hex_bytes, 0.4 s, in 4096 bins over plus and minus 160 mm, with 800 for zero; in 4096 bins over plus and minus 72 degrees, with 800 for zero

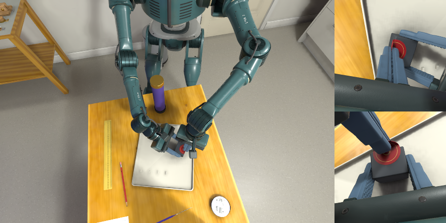R 37 747 202, 73 61 -31, -39 0 -92, 50. L 63 718 195, -14 98 -16, -92 -7 39, 0. Base. Camera 778, -2 89 45, 100 2 0

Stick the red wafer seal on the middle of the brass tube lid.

7FB8057FB800800800A2F80580A7CE82C7F7807FFF800800800
